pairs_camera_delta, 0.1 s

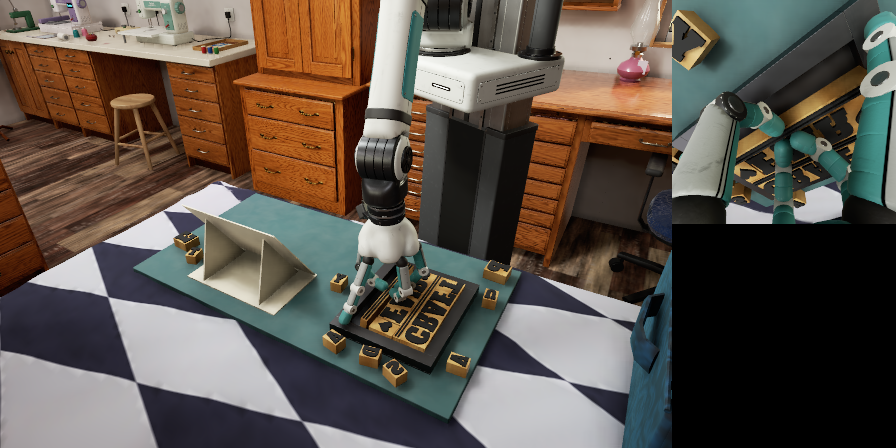R 97 119 817, 10 87 48, 84 18 -52, 11, tips 0 -13 133, 100 -33 139, 9 11 133, -8 11 133, -102 -33 139. Base. Camera 567, -4 -86 -52

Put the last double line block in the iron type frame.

position x=+3 y=+1 z=-2 rotation rx=+0.2 ry=+0.1 rz=+0.0 grip=-3 thumb thumb_x=+0 thumb_y=+1 thumb_z=+0 index index_x=+0 index_y=+0 index_z=+0 middle middle_x=+0 middle_y=-2 middle_z=-1 ring ring_x=+1 ring_y=-1 ring_z=-1 little little_x=-2 little_y=-1 little_z=-2
